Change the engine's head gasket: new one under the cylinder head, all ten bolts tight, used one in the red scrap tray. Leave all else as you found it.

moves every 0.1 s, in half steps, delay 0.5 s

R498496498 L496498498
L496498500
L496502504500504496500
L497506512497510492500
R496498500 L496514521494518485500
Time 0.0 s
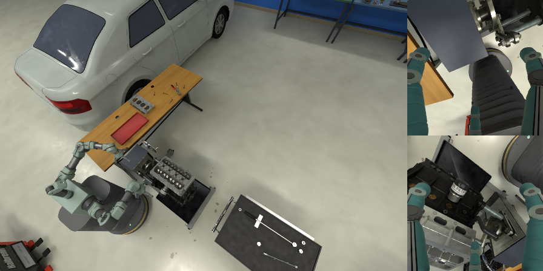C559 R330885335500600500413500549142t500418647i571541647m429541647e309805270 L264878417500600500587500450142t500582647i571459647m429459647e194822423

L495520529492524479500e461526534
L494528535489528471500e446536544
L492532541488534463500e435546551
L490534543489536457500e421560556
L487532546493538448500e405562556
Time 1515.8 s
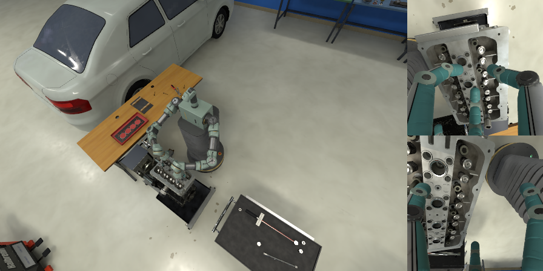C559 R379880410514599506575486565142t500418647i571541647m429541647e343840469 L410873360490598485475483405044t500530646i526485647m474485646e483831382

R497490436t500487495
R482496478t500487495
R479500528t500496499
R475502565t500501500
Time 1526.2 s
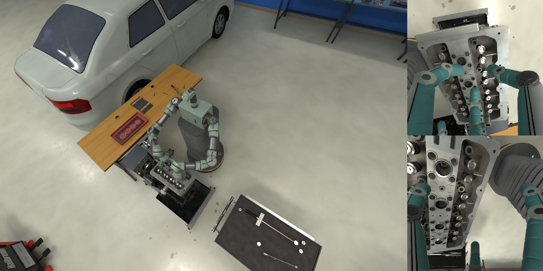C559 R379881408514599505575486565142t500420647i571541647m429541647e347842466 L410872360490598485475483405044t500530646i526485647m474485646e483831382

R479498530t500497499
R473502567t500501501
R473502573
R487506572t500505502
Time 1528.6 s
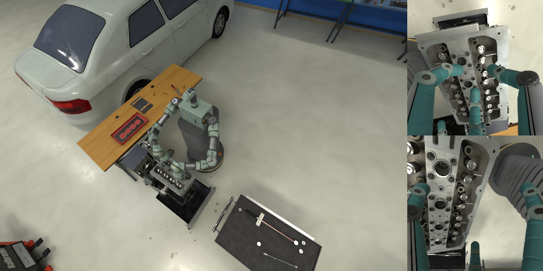C559 R378881409513599505575486565142t500419647i571541647m429541647e345843469 L410872360490598485475483405044t500530646i526485647m474485646e483831382

R509490449
R515488434
R519490436e571492446
R519490432t500493498
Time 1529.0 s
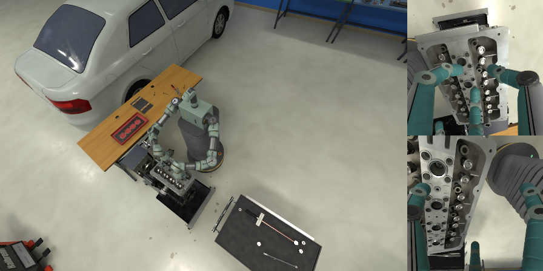C559 R379882410514599506575486565142t500418647i571541647m429541647e345843469 L410873360490598486475483405044t500530646i526485647m474485646e483831382

R505490429t500484495
R485498471t500482494
R481502528t500493497
R473502567t500501500
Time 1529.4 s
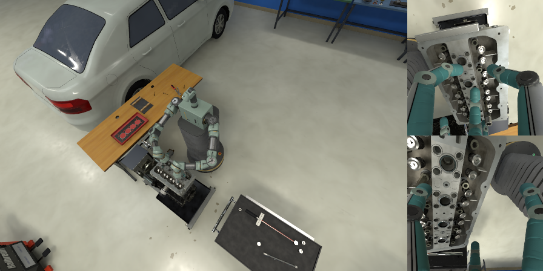C559 R379881404514599506576486563142t500424649i571541647m429541647e350841464 L410872360490598485475483405044t500530646i526485647m474485646e483831382

R472502577
R488502576t500504502
R509508567t500508504
R518504522t500507503
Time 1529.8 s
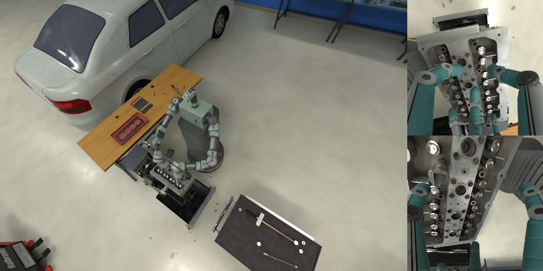C559 R381880393514599507575485564142t500415646i571541647m429541647e358840458 L410873359490598486475484404044t500530646i526485647m474485646e483831382

R519496472t500502501
R520492440t500499500
R521490435t500498499e573490446
R513488434
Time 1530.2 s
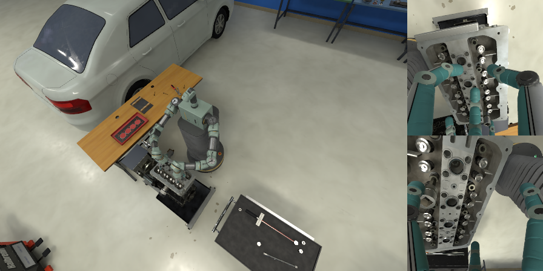C559 R376881404513599505575486565142t500414645i571541647m429541647e349842465 L409872360490598485475483405044t500530646i526485647m474485646e483831382

R495488436t500485494
R482496478t500486494
R479500530t500496498
R475502565t500501501
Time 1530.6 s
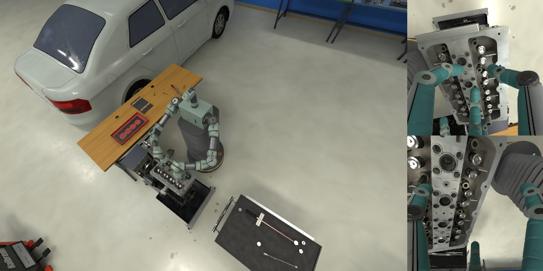C559 R380881402514599506576485563141t500429651i571541647m429541647e353842462 L410872360490598485475483405044t500530646i526485647m474485646e483831382

R474502575t500503502
R490504573t500504502e441508546
R507510568t500509504e452506539
R518502522t500508503
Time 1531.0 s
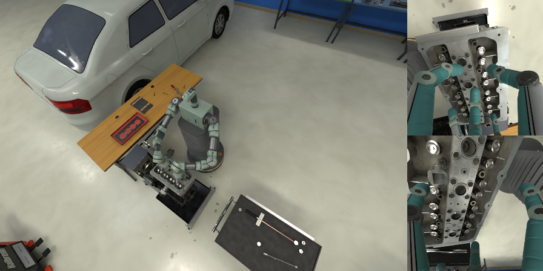C559 R381880393514599507575485564142t500416646i571541647m429541647e361839457 L410873359490598486475484405044t500530646i526485647m474485646e483831382

R519494472t500502501
R522490439t500499500
R521490435t500498499
R513488434t500492497
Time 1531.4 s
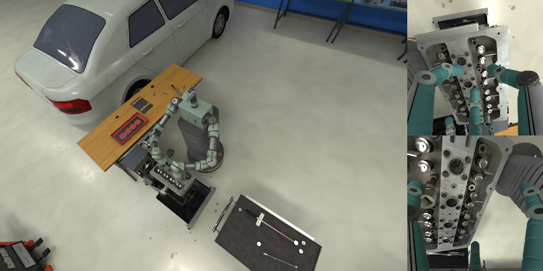C559 R377881405514599505575486565142t500416646i571541647m429541647e346842467 L409873360490598485475483405044t500530646i526485647m474485646e483831382

R495488436t500485494
R482496478t500486494
R479500530t500496498
R473502565t500501501
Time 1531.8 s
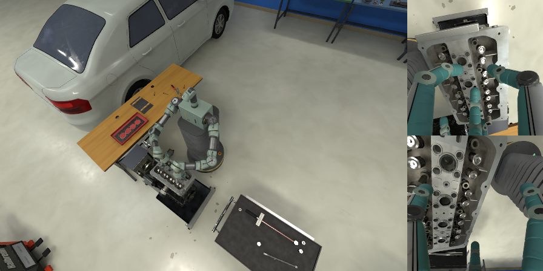C559 R380881403514599506576485564142t500426650i571541647m429541647e350841464 L410872360490598485475483405044t500530646i526485647m474485646e483831382

R476502575t500503502
R489506571t500504502
R509510565t500509504e464522536
R518502522t500508503e500514504
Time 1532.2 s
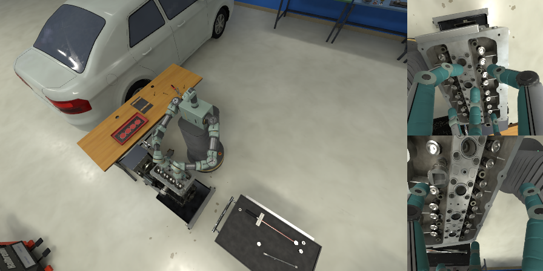C559 R381880393514599507575485565142t500416646i571541647m429541647e359838457 L410873359490598486475484405044t500530646i526485647m474485646e483831382

R517494474t500502501
R520490442t500499500
R521490435t500498499
R513488432t500492497
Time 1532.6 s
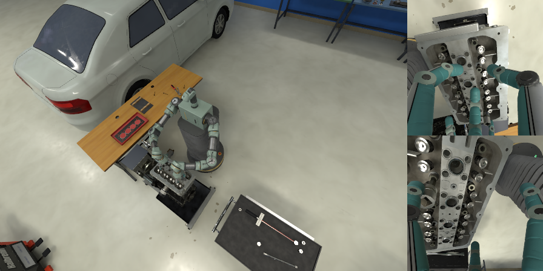C559 R376881404513599505575486565142t500413645i571541647m429541647e348841466 L409872360490598485475483405044t500530646i526485647m474485646e483831382

R497490434t500485494
R482496478t500486494
R481500530t500496498
R473502567t500501501
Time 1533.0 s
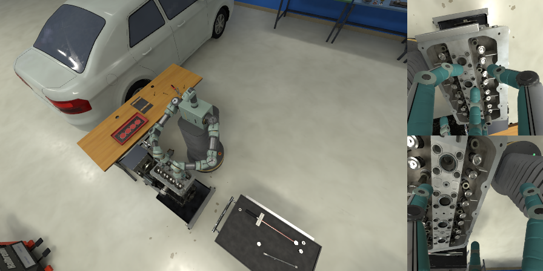C559 R380881403514599506576485564142t500425650i571541647m429541647e350841464 L410872360490598485475483405044t500530646i526485647m474485646e483831382

R474502575t500503502
R488504574t500504502
R507508566t500509504
R518502522t500507503
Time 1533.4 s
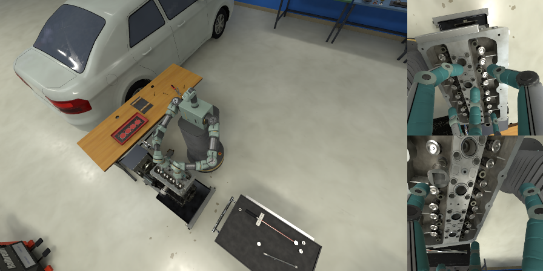C559 R381880392514599507575485564142t500416646i571541647m429541647e360838457 L410873359490598486475484405044t500530646i526485647m474485646e483831382

R519496472t500502501e539502470
R520490440t500499500
R521490435
R513488434t500492497
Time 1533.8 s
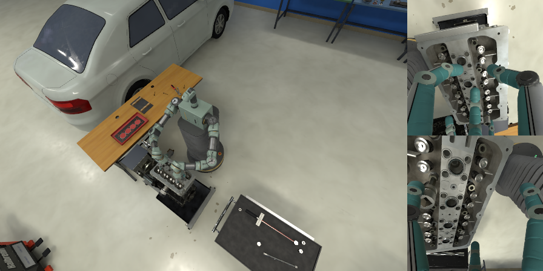C559 R377882405513599505575486565142t500416646i571541647m429541647e346842467 L409872360490598485475483405044t500530646i526485647m474485646e483831382

R497490434t500485494
R481496476t500485494
R481500528t500495498
R475502567t500501500
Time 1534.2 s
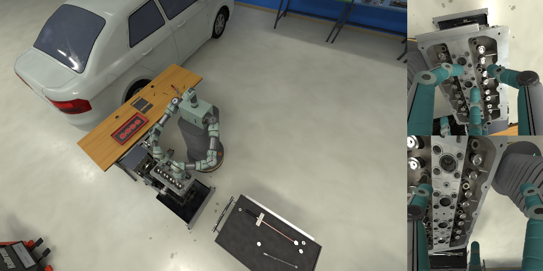C559 R380882403514599506576485564142t500425650i571541647m429541647e350842464 L410872360490598485475483405044t500530646i526485647m474485646e483831382

R474502575t500504501
R488502574
R505508570t500509504
R513506551t500507503
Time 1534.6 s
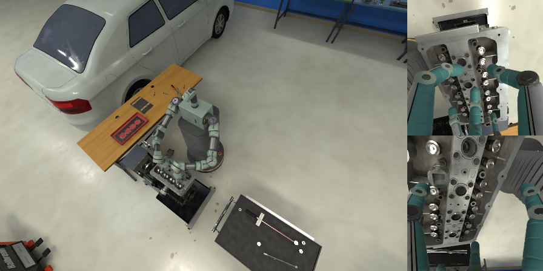C559 R381881392514599507575485564142t500416646i571541647m429541647e360838457 L410873359490598486475484405044t500530646i526485647m474485646e483831382

Rt500502501
R503498508t500499500
hold
hold
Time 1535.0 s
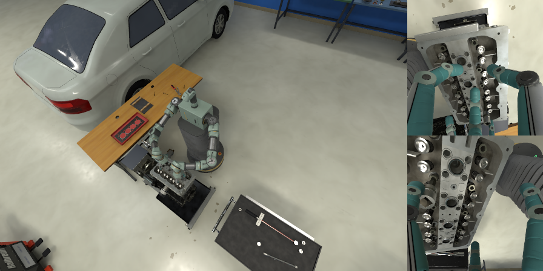C559 R376881403513599505575486565142t500414645i571541647m429541647e348842465 L409872360490598485475483405044t500530646i526485647m474485646e483831382

R505492475
R511490449
R519488432e570492442
R521490435
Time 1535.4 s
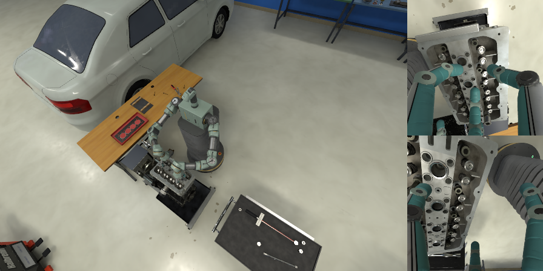C559 R378883410514599506575486565142t500419647i571541647m429541647e344843469 L410873360490598485475483405044t500530646i526485647m474485646e483831382

R519490432t500493497
R503490431t500485495
R483498474t500483494
R481500530t500494498 L498498502502492500500
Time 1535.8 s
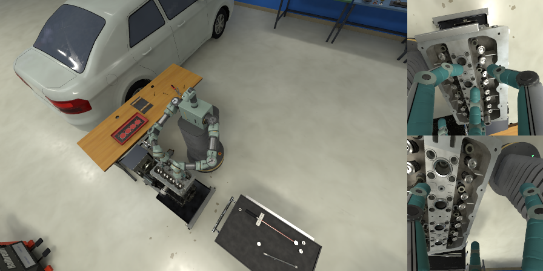C559 R379882404514599506575485564142t500420648i571541647m429541647e350841464 L410872360490598485475483405044t500530646i526485647m474485646e483831382

R473502569t500501500 L499494510505456506500
R472500577 L497490512507416511500
R488504574 L501492508510384517500
R509508565t500509504 L502496502512372519500
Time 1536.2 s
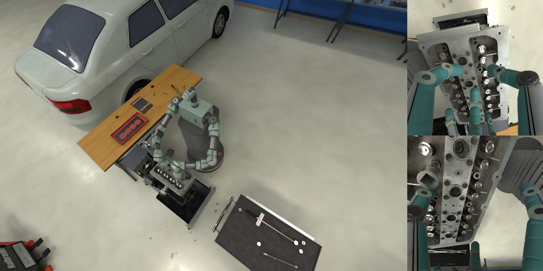C559 R381881393514599507575485564142t500418647i571541647m429541647e360839457 L410873359490598486475483405044t500530646i526485647m474485646e483831382

R520504522t500507503 L504498500512370521500
R517496472t500502501 L502498500514370521500
R520492440t500499500e565492447 L500498502514370519500
R521490435t500498499 L500498502514370519500
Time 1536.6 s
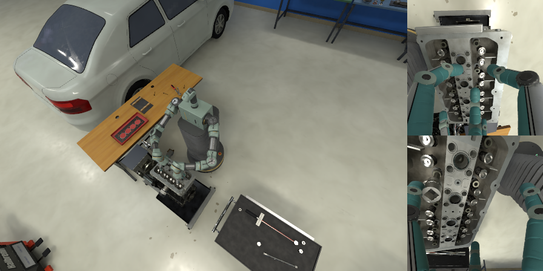C559 R376881402513599505575487565142t500412644i571541647m429541647e348842465 L409872360490598486505486401044t500530646i526485647m474485646e483828382

R515488434t500491497 L500498502514370519500
R495488436t500484494 L500500498514370519500
R482496478t500485494 L500500498514370519500
R479500528t500496498 L498496502512370519500
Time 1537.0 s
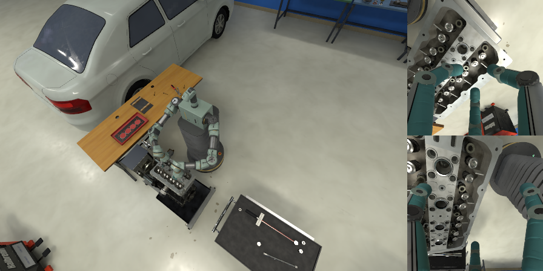C559 R379882406514599506575486565142t500420647i571541647m429541647e348843466 L410872360490598485567496426044t500530646i526485647m474485646e485824381

R475502565t500502501 L499492508512370519500e496484500
R474502575 L499492510512370519500e494486501
R490504573t500504502 L501494508512370519500e492486501
R508506574t500508504 L502498504512370519500e496478502
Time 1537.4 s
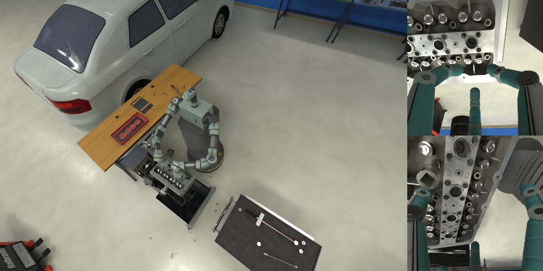C559 R382881394514599506575485564142t500419647i571541647m429541647e359840458 L410873360490598486599509495044t500530646i526485647m474485646e485820381

R512476557t500507503 L502498502512370519500
R498446542t500502501 L502498502514370521500
R462440542t500500499 L500496502514370521500
R427460556t500499499 L494496505512378519500
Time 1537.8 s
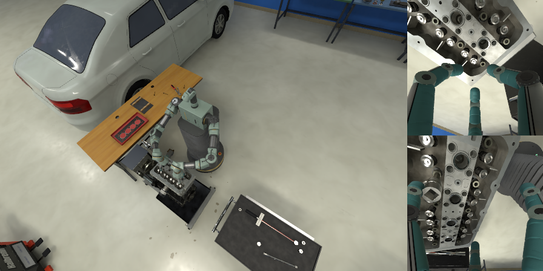C559 R377881402513599505575487565142t500412644i571541647m429541647e349842465 L409872360490599486566517573044t500530646i526485647m474485646e485815381

R403482568t500499499 L464500524507414511500
R395488571 L430500545503456506500
R395488571 L404502564
R395488571e444484580 L400502567500498500500
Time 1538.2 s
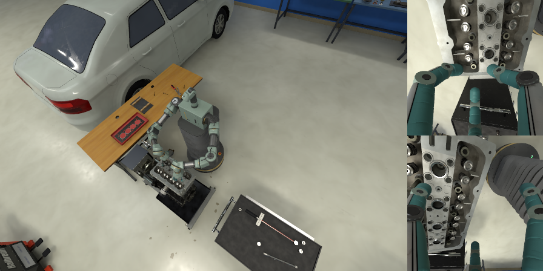C559 R378877411513599505575486565142t500419648i571541647m429541647e341838471 L410873360490598486493514599044t500530646i526485647m474485646e485810382

R397488569e448476580 L400502567
R399488569 L402502567
R399486569 L402502567
R404486566 L402504567
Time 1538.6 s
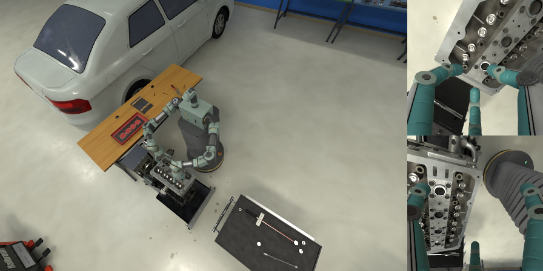C559 R362874422514599505575486565142t500418646i571541647m429541647e329836484 L403873364490598486447507585044t500530646i526485647m474485646e476807383

R433490547 L400504565
L406504562
L436502543
L472500521
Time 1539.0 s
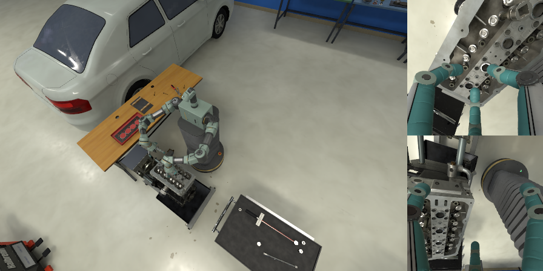C559 R346872432514599506575486565142t500418646i571541647m429541647e322832495 L387874374491599486447507584044t500530646i526485647m474485646e463806387

hold
R506496499
hold
hold
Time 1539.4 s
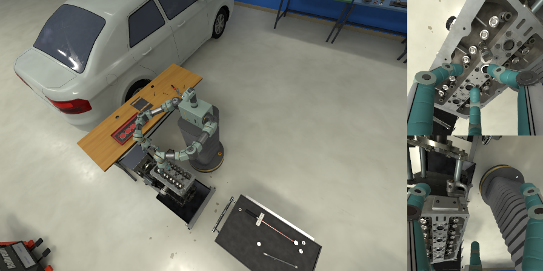C559 R332871441514599506575486565142t500418646i571541647m429541647e318831506 L370875385491599486447508585044t500530646i526485647m474485646e446807395

hold
hold
L504498500
hold
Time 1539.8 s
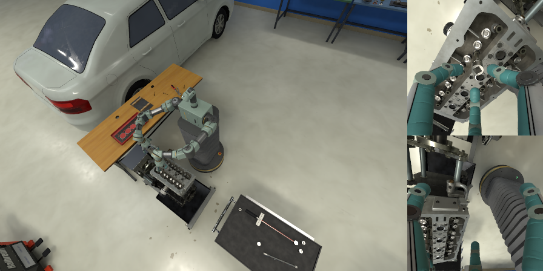C559 R333871441514599506575486565142t500418646i571541647m429541647e318831506 L366875387491599486447507585044t500530646i526485647m474485646e442808397

hold
hold
R502496502
hold
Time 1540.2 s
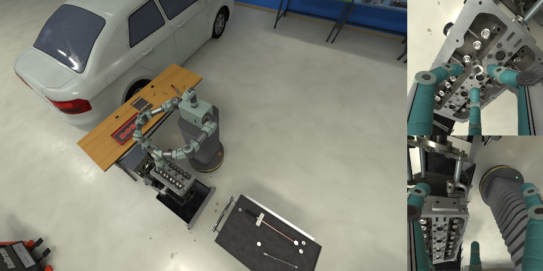C559 R332871441514599506575486565142t500418646i571541647m429541647e318831506 L365875388491598485447507585044t500530646i526485647m474485646e442808397

L504504502
L502514500
L502526500
L500532500
L500534500
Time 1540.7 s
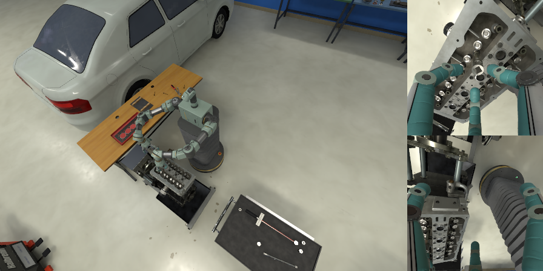C559 R332871441514599506575486565142t500418646i571541647m429541647e318831506 L366875387490598486447507585044t500530646i526485647m474485646e442808397

L500534500
L500526500
hold
hold
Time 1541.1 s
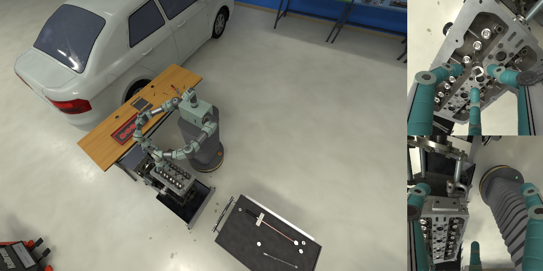C559 R332871441514599506575486565142t500418646i571541647m429541647e318831506 L365878387490598486447507585044t500530646i526485647m474485646e441810397

hold
hold
L504498500
Lt500492500i493504500m506504500
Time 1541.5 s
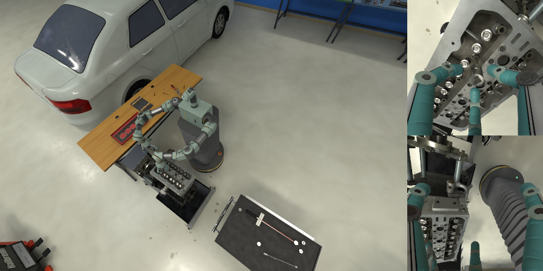C559 R332871441514599506575486565142t500418646i571541647m429541647e318831506 L365884387491599486447507585044t500530646i526485647m474485646e441814397

Lt500488500i490506500m510506500
Lt500488500i489506500m510506500
Lt500496499i495503498m505503499
Lt500487494i482510490m517510491
Lt500482490i478513485m522513486
L504496502t500481490i478513486m522513486
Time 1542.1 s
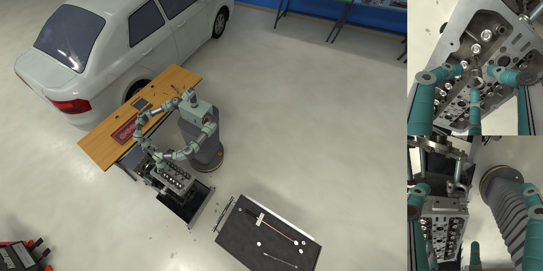C559 R332871441514599506575486565142t500418646i571541647m429541647e318831506 L365885387490598486447507585042t500528647i525486647m475485646e440814397

Lt500479488i476515483m523514483
hold
Lt500479488
hold
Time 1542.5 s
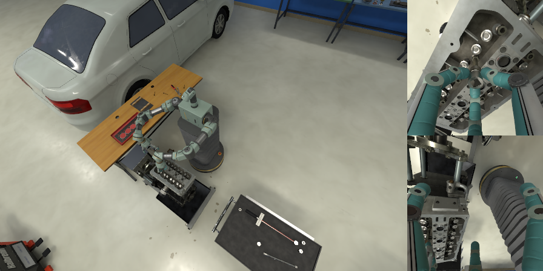C559 R332871441514599506575486565142t500418646i571541647m429541647e318831506 L365885387490598486447507585019t500518646i515491645m485491645e440814397

Lt500478488m523515483
Li476516482
hold
L506496501
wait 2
L506496501t500476485i474518479m526517479
Lt500474484i472519478m527518478
hold
Li472519477
L504496502
L502496502500506500500
L502496502495544494500
L504496502491586487500
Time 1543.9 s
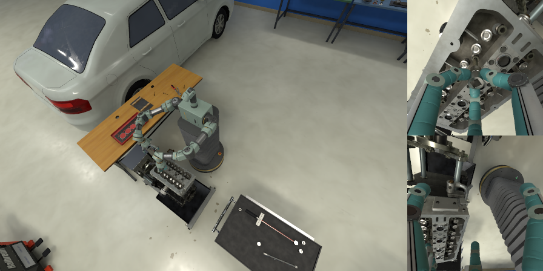C559 R332871441514599506575486565142t500418646i571541647m429541647e318831506 L365885387490598486447507585016t500517645i513492645m487492644e441814397

L504498502488620483500i473519478
L504498502486630481500
L504498502486634481500
L504498502486634479500
L506498501486634479500
L506498501486632479500
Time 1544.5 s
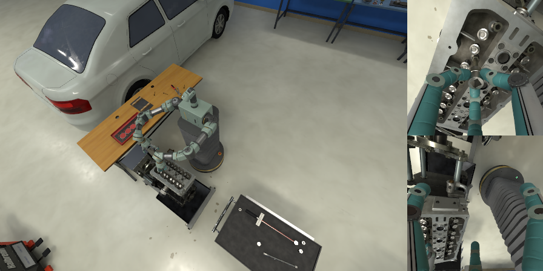C559 R332871441514599506575486565142t500418646i571541647m429541647e318831506 L365884387490598486466510594016t500517645i513492645m487492644e441815397

L506496501486632481500
L506496501488632481500
L506496501488634481500i473520478m526519477
L506498501486634479500
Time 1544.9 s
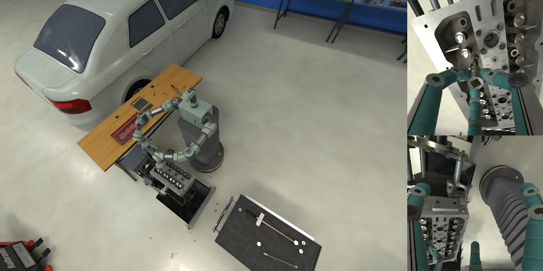C559 R332871441514599506575486565142t500418646i571541647m429541647e318831506 L364885387490598486544517588016t500517645i513492645m487492644e441820396

L506498501486634481500
L506496499486632481500
L506496499486632481500
L506496499486632481500
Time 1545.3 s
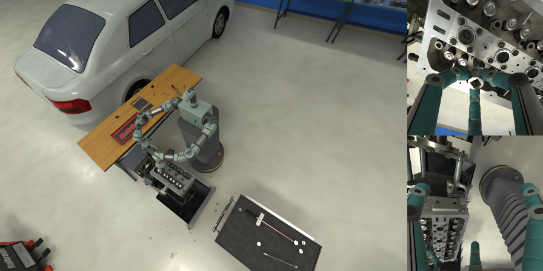C559 R332871441514599506575486565142t500418646i571541647m429541647e318831506 L364885387490598486597513519016t500517645i513492645m487492644e442825397

L506496499486634481500
L506496499486634481500
L506496499486634481500
L506496499486632481500
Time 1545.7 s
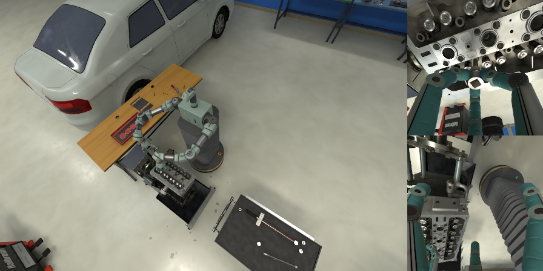C559 R332871441514599506575486565142t500418646i571541647m429541647e318831506 L364885387490598486587502451016t500517645i513492645m487492644e442828397

L506496499486632481500
L506496499486632481500
L504496500486634481500
L504496500486634481500t500473483i474521478m527519477
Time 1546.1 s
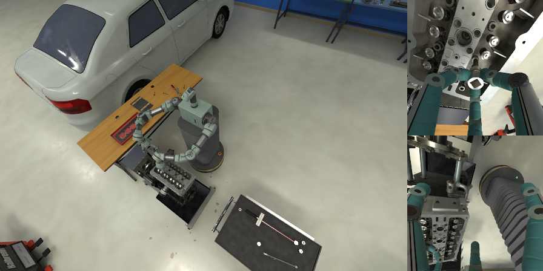C559 R332871441514599506575486565142t500418646i571541647m429541647e318831506 L364885387490599486516488402016t500517645i513492645m487492644e441832397

L504496500486634481500
L504496500486632481500
L504496502486632481500
L504496502486622481500
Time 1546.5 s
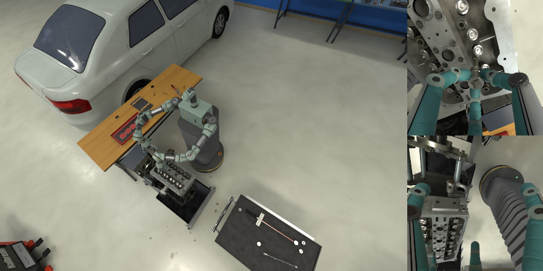C559 R332871441514599506575486565142t500418646i571541647m429541647e318831506 L365885387490599486440483421016t500517645i513492644m486492644e441835398

L504496502493576489500
L504496502498522496500
L504496502502492502500
hold
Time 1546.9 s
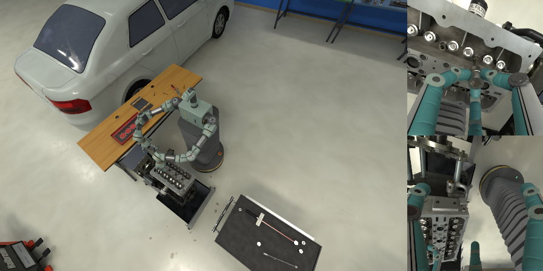C559 R332871441514599506575486565142t500418646i571541647m429541647e318831506 L365885387490598486401489490016t500517645i513492644m487492644e441837399

L504496502500496502500
hold
hold
L504486504t500474484i474520479
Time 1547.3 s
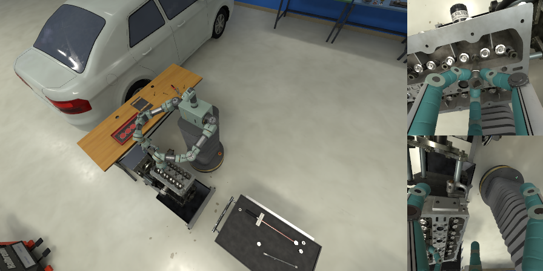C559 R332871441514599506575486565142t500418646i571541647m429541647e318831506 L365885387490599486405495531016t500517645i513492644m487492644e440838400

R502498504 L506476503
L507458507
L509446507
L509438511
